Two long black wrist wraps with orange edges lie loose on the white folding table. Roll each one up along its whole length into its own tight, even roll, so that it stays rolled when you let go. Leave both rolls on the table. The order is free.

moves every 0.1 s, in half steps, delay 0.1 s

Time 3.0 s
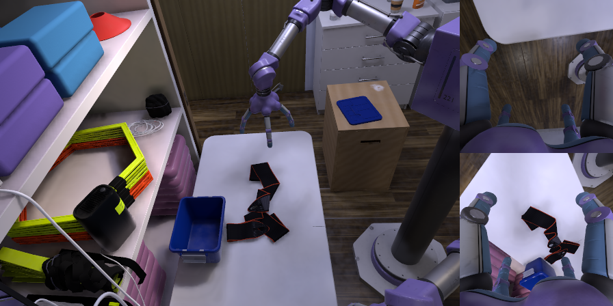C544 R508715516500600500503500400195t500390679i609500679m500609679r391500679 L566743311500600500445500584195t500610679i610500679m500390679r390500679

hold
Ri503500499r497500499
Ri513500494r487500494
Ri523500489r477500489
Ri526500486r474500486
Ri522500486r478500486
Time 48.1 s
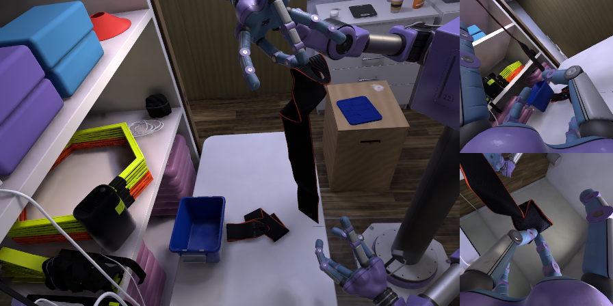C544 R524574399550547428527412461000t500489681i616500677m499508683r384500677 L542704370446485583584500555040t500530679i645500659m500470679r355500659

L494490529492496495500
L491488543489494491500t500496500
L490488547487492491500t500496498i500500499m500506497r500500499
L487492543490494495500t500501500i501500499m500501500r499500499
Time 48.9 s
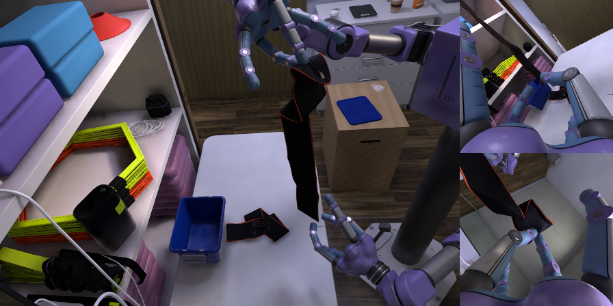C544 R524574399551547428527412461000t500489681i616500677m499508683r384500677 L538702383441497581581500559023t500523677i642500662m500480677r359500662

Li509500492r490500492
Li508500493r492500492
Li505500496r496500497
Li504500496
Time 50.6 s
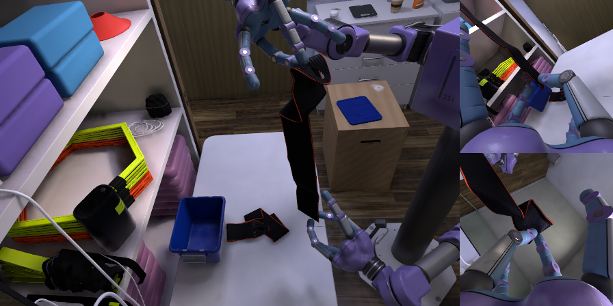C544 R524574399550547428527412461000t500489681i616500677m499508683r384500677 L536702386441497581581500559019t500519679i644500658m500480678r355500658

Lt500495500m500504500
Lm500505500
Lt500495500m500505500
Lt500495500m500505500
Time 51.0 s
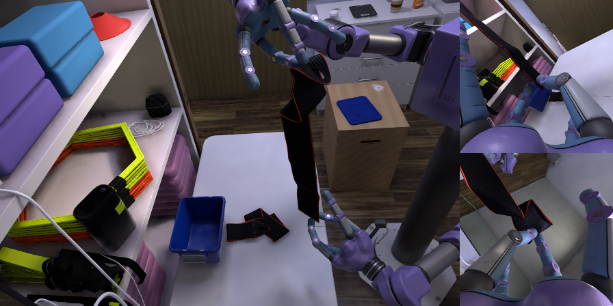C544 R524574399550547428527412461000t500489681i616500677m499508683r384500677 L536702385441497581581500559012t500514679i646500657m500483679r357500660

Lt500495500m500505500
Lt500495500m500505500
Lt500495500m500505500
Lt500493500m500507500
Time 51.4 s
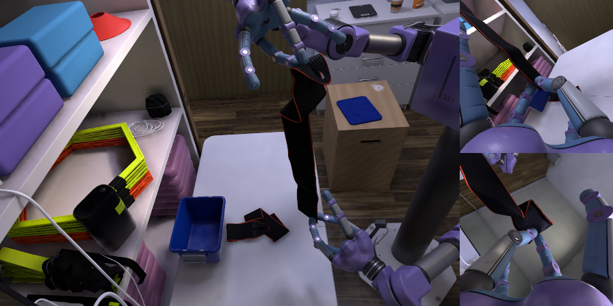C544 R524574399550547428527412461000t500489681i616500677m499508683r384500677 L536702386441497581581500559001t500509680i646500657m500488680r357500661

Lt500493499m500509500
Lt500492496i499500501m500509495
Lt500488494i495500504m500515491r500500499
Lt500484492i493500506m500519488r504500503
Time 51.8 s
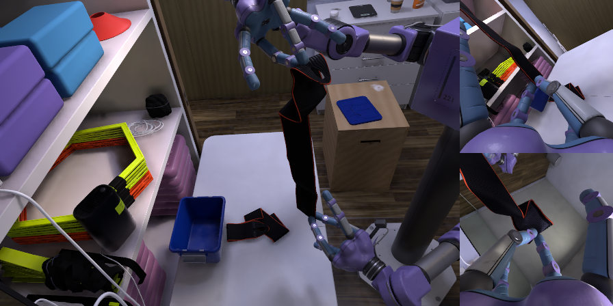C544 R524574399550547428527412461000t500489681i616500677m499508683r384500677 L536702386441497581581500559000t500508682i646500658m500489683r357500661

Li492500506r507500506
Li492500506r506500505
Li492500506r505500503
Li492500505r504500503
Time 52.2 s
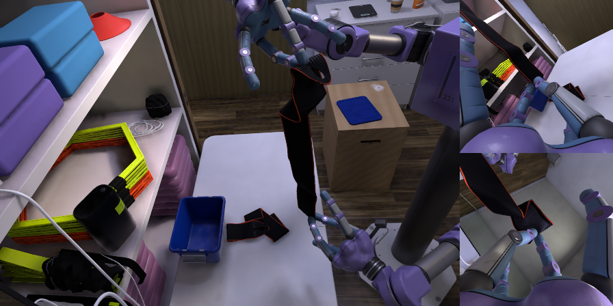C544 R524574399550547428527412461000t500489681i616500677m499508683r384500677 L536702386441497581581500559000t500506681i637500664m500487683r365500667

Li492500505r503500502
Li492500505
Li492500505
Li491500505
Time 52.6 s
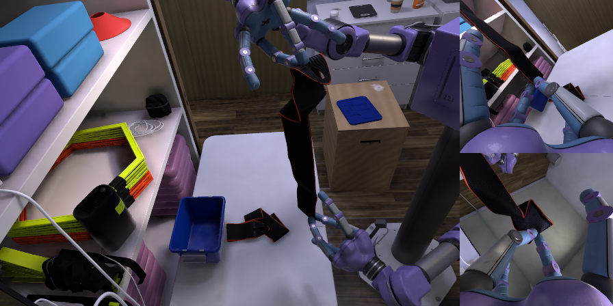C544 R524574399550547428527412461000t500489681i616500677m499508683r384500677 L536702386441497581581500559000t500506681i628500671m500487683r371500671

Li491500504r501500501
hold
Li496500502r501500500
hold
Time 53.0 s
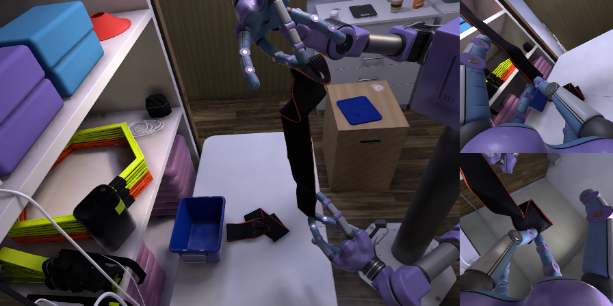C544 R524574399550547428527412461000t500489681i616500677m499508683r384500677 L536702386441497581581500559000t500506681i618500676m500487683r371500671

Lr498500499
hold
hold
hold
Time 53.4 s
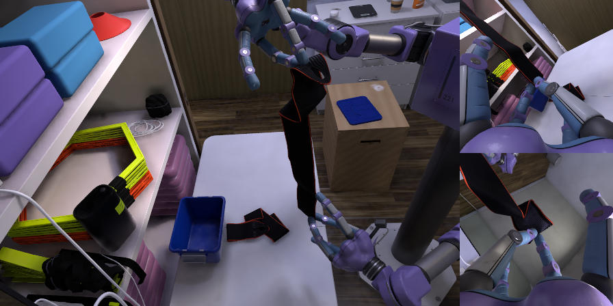C544 R524574399550547428527412461000t500489681i616500677m499508683r384500677 L536702386441497581581500559000t500506681i616500677m500487683r375500674

Lt500488494m500521489r497500498
Lt500494496i509500496m500514492r495500496
Lt500506499i517500491m500504494r490500493
Lt500510498i521500487m500497496r483500487
Lt500513499i516500489m500496496
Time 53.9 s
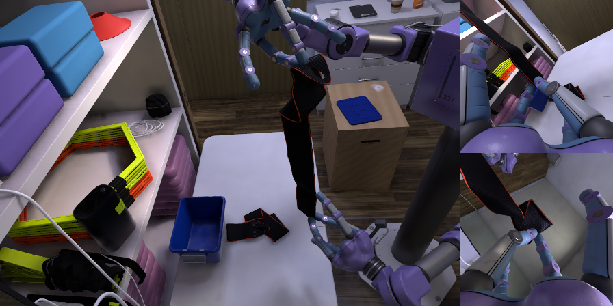C544 R524574399550547428527412461000t500489681i616500677m499508683r384500677 L536702386441497581581500559000t500507681i624500674m500487682r372500671

Lt500509498i514500489m500494499r491500492
Lt500503499i510500492m500496500r495500495
Lt500499499m500499501
L500500502
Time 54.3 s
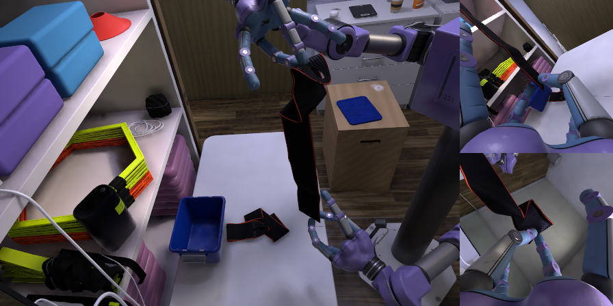C544 R524574399550547428527412461000t500489681i616500677m499508683r384500677 L536702386441497581581500559015t500519679i643500660m500484678r357500660

L498500506t500499500
L499500508t500496500m500505500
L498500506t500496500m500505500
Lt500495500m500506500
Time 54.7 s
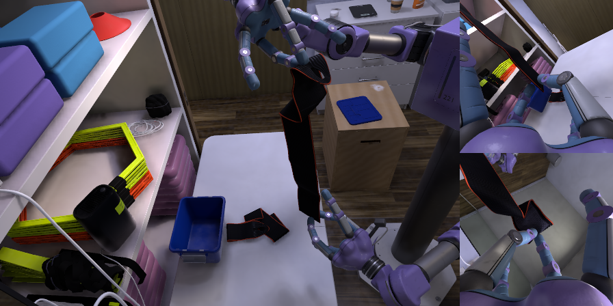C544 R524574399550547428527412461000t500489681i616500677m499508683r384500677 L536702386441497581581500559013t500516679i646500658m500484679r354500658

Lt500495500m500506499
Lt500496500m500506499
Lt500495500m500506501
Lt500495500m500507502
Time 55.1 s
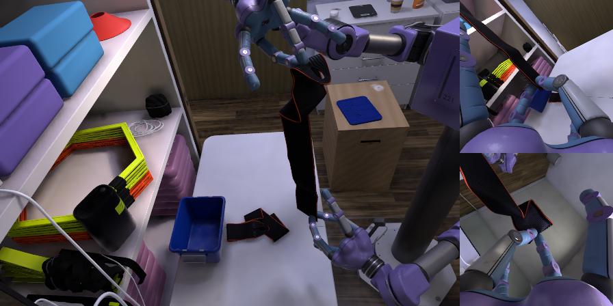C544 R524574399550547428527412461000t500489681i616500677m499508683r384500677 L536702387441497581581500559001t500511679i646500658m500490679r354500657

Lt500493499m500508499
Lt500492500m500508498
Lt500493496i499500501m500511495r501500501
Lt500489493i494500505m500519491r504500504
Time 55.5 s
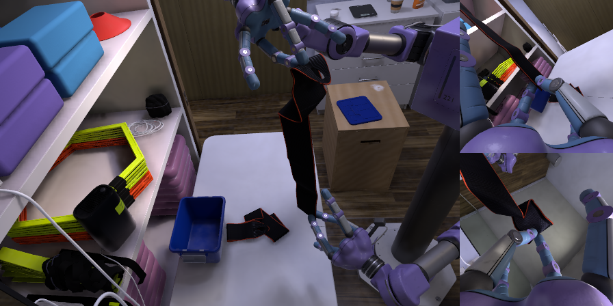C544 R524574399550547428527412461000t500489681i616500677m499508683r384500677 L536702387441497581581500559000t500509682i646500658m500489684r354500657

Lt500487491i492500506m500523488r508500506
Li492500506r508500506
Li492500506r508500506
Li492500506r508500506
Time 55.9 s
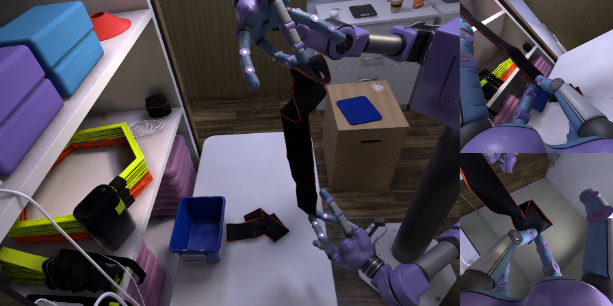C544 R524574399550547428527412461000t500489681i616500677m499508683r384500677 L536702387441497581581500559000t500510682i638500664m500492683r362500663

Li492500505r508500505
Li492500505r508500505
Li492500505r508500505
Li492500505r508500505
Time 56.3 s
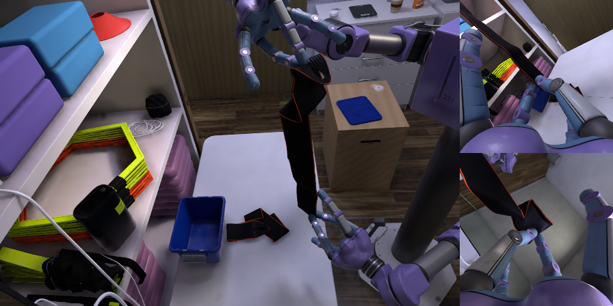C544 R524574399550547428527412461000t500489681i616500677m499508683r384500677 L536702387441497581581500559000t500510682i629500670m500492683r371500669

Li491500505r509500505
Lr509500504
Li495500502r507500503
Li496500501
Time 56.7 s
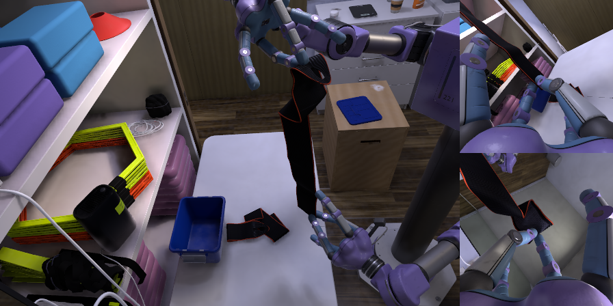C544 R524574399550547428527412461000t500489681i616500677m499508683r384500677 L536702387441497581581500559000t500510682i619500676m500492683r381500675

hold
R500506502496500498500
R501520508494500494500
R501540516489500491500 L500496500496500504500
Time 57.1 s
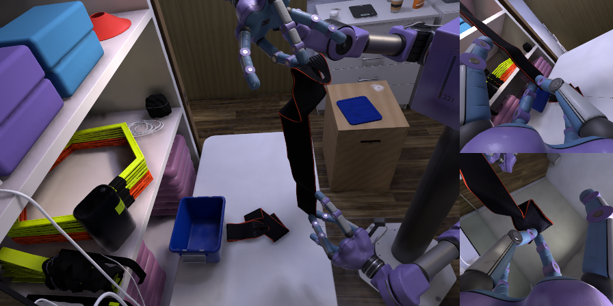C544 R524574399551546427526411462000t500489681i616500677m499508683r384500677 L536702387441497581581500559000t500510682i615500677m500492683r384500677

R506552522485500489500 L500492500494500506500
R508564523483498487500 L498488500491500513500
R508578527483498487500 L498480500484500521500
R510590529485498489500 L498470498476500528500
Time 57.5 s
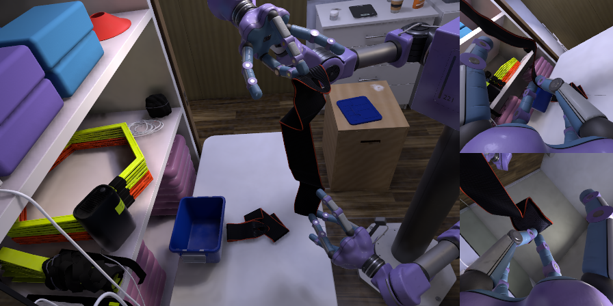C544 R525584403553535423520406471000t500489681i616500677m499508683r384500677 L536700387441497581580507559000t500510682i615500677m500492683r384500677

R510600531491498493500 L498458498469500539500
R510606531 L498448498462500549500
R510610529 L498442498455500560500
R512612527500500500500 L498436498449500566500
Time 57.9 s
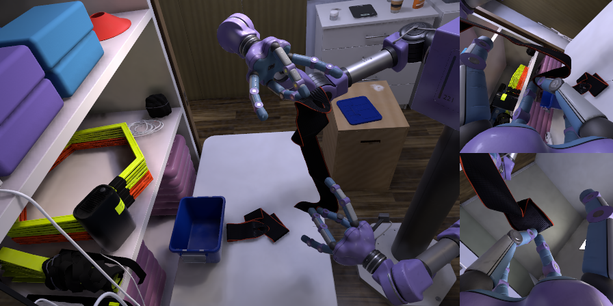C544 R527604409554527420515404477000t500489681i616500677m499508683r384500677 L536692386442498581574541554000t500510682i615500677m500492683r384500677

R512614523 L498432498446502573500
R510614521 L498428500442502577500
R508614519 L498426500438502579500
R508616519 L500426500436504581500
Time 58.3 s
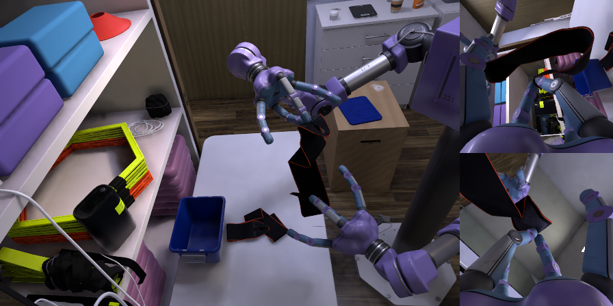C544 R530628414553527420515404477000t500489681i616500677m499508683r384500677 L535678386443500582538589526000t500510682i615500677m500492683r384500677

R509618515 L502428498438504583500
R509618513500500500500 L500432498438506583500
R507616511 L500436500438506583500
R505618512 L500438500442506581500
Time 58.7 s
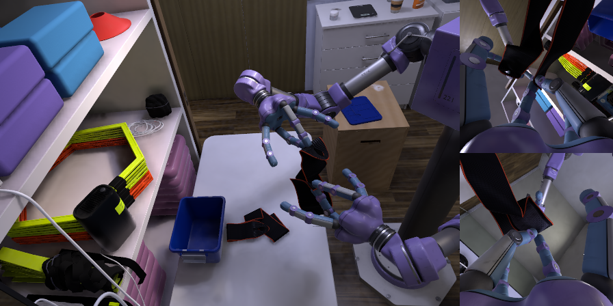C544 R532653418553527420515404478000t500489681i616500677m499508683r384500677 L535663386444504583479596481000t500510682i615500677m501492683r384500677

R505618508 L500446498446506576500
R507618508502502500500 L500452498448506572500
R504618506504502502500 L498458498453506566500
R504620504506500504500 L498464498458506557500
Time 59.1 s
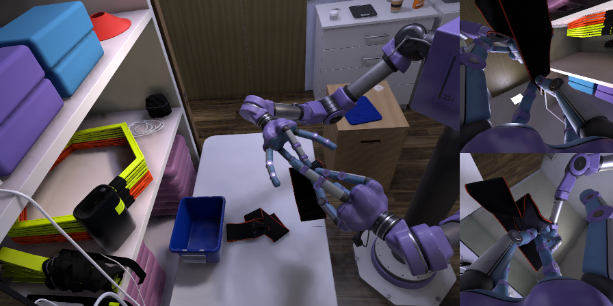C544 R533678419553527419514404478000t500489681i616500677m499508683r384500677 L535651386445507583432554451000t500510682i615500677m501492683r384500677

R502618502508500505500 L498474498464504549500
R502618500510500505500 L500484498471504540500
R500618500510500505500 L500490500480502530500
R498618498509500507500 L500496500487502519500
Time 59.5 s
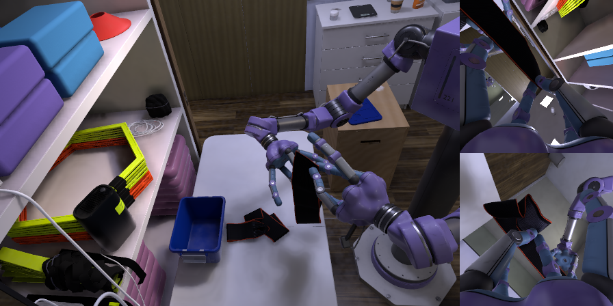C544 R533704420552532421517405473000t500489681i616500677m499508683r384500677 L535645385445509583417511445000t500510682i615500677m501492683r384500677

R498618498509502507500
R498616496508502505500 L500500500498500502500
R496616494510500505500
R494614494511500507500
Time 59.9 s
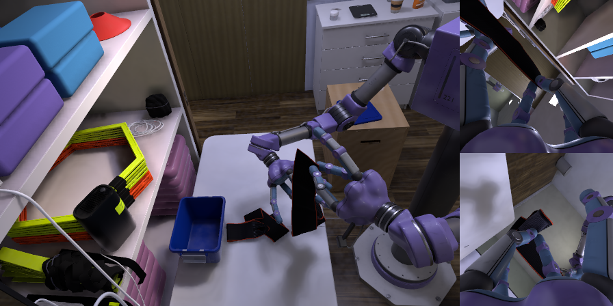C544 R533729420550538423521408468000t500489681i616500677m499508683r384500677 L535645385445509583416500445000t500510682i615500677m501492683r384500677

R494600496509502507500
R496584496506502506500
R496562496506502504500
R496546496
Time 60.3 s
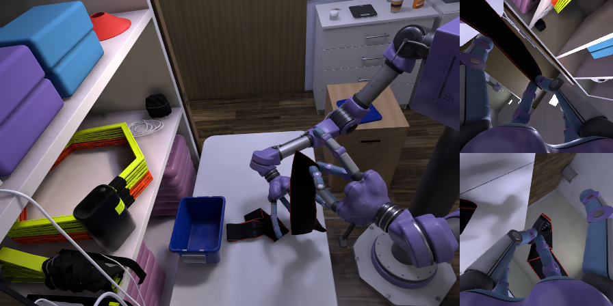C544 R532751419549544425524410463000t500489681i616500677m499508683r384500677 L535645385445509583417500445000t500510682i615500677m501492683r384500677

R496524498
R498508500502500502500
hold
hold
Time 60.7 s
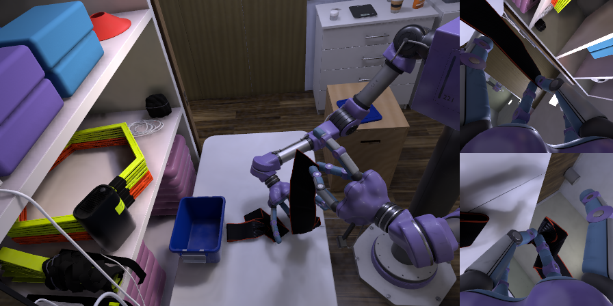C544 R531757418549546426525411461000t500489681i616500677m499508683r384500677 L535645385445509583417500445000t500510682i615500677m501492683r384500677

hold
hold
hold
hold
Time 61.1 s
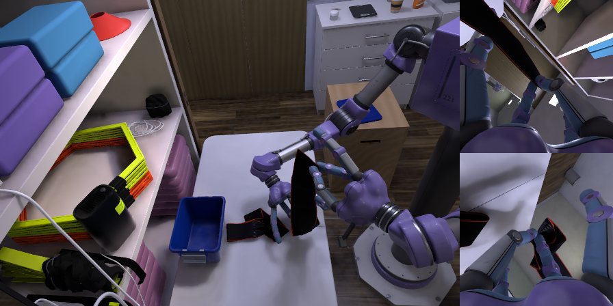C544 R531757418548546426525411461000t500489681i616500677m499508683r384500677 L535645385445509583416500445000t500510682i615500677m501492683r384500677

hold
hold
hold
hold
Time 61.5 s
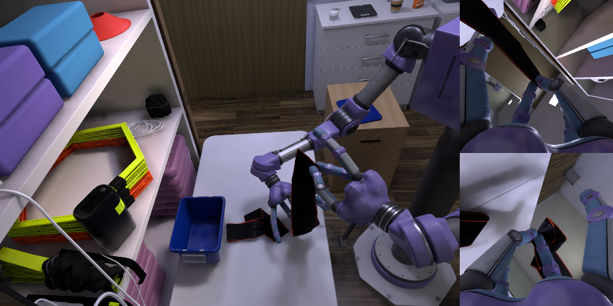C544 R531757418548546426525411461000t500489681i616500677m499508683r384500677 L535645385445509583416500445000t500510682i615500677m501492683r384500677

hold
hold
hold
hold
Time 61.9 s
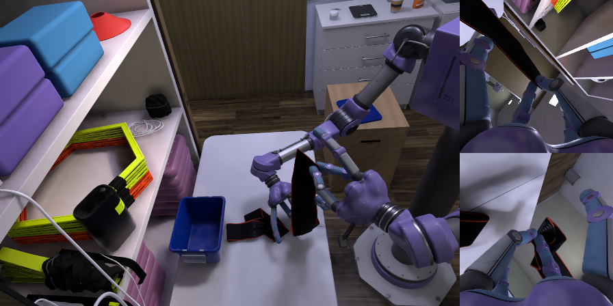C544 R531757418548546426525411461000t500489681i616500677m499508683r384500677 L535645385445509583416500445000t500510682i615500677m501492683r384500677

hold
hold
hold
hold
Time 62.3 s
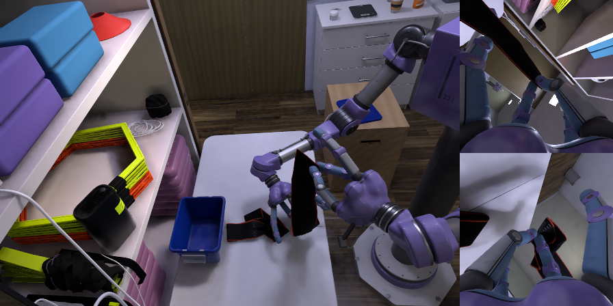C544 R531757418548546426525411461000t500489681i616500677m499508683r384500677 L535645385445509583416500445000t500510682i615500677m501492683r384500677

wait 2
Rt500523485i504500499m501468478r496500499
Rt500507492i513500493m501488489r486500493
Rt500492497i524500486m501511496r476500486
Rt500485500i521500486m501518497r478500486
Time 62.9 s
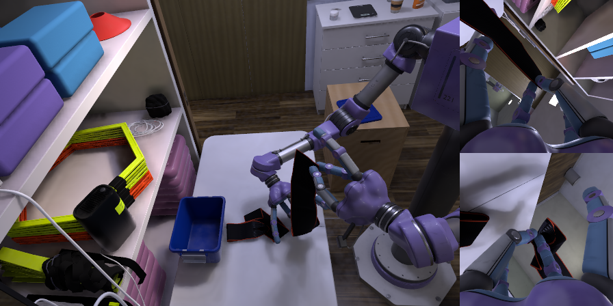C544 R531757418548546426525411461000t500489679i623500673m499509682r376500673 L535645385445509583416500445000t500510682i615500677m501492683r384500677

Rt500483501i516500489m501522499r484500489
Rt500490500i510500492m500514500r491500492
Rt500497499m500505500
Rt500501500m500499500r496500496
